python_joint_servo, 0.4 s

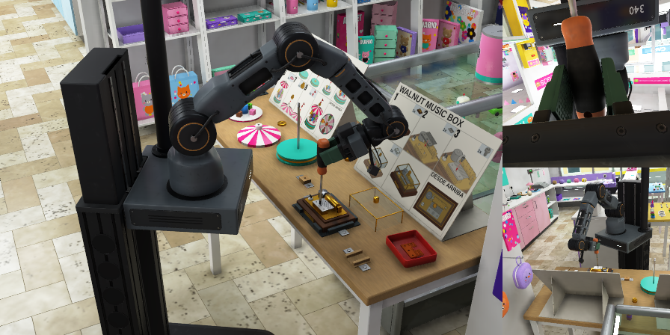R joints -16 48 90 5 106 4, 384 105 209, -88 -17 -44, 18 -98 1, 33. Torso joints 586. Base. Camera 400 -1330 1027, -13 85 -51, 99 13 -3
arm.servo_j([-0.271, 0.831, 1.569, 0.079, 1.858, 0.071])
arm.gripper.move(0.033)
torso.move(0.586)
base.move(0.000, 0.000, 0.000)

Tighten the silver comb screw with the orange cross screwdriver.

arm.servo_j([-0.173, 0.819, 1.607, 0.259, 1.808, 0.200])
arm.gripper.move(0.000)
